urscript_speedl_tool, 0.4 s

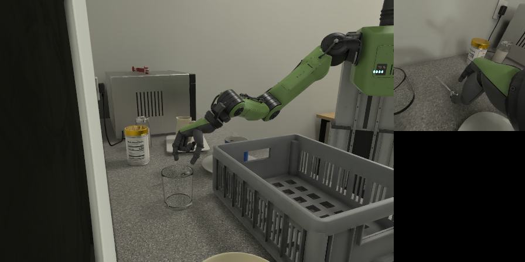R -41 300 743, -23 90 -37, -90 -5 44, 25, tips 15 19 124, 15 75 125, 6 43 74, -10 40 66. Camera 362, 0 27 96, 100 1 0

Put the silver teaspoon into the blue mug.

speedl(in_tool([-0.027, -0.004, 0.048, 0.05, -0.04, -0.01]), a=5)
rq_move(180)
set_thumb([0.000, -0.004, 0.001])
set_index([0.000, 0.003, 0.000])
set_middle([0.000, 0.000, 0.000])
set_ring([0.000, 0.000, 0.000])
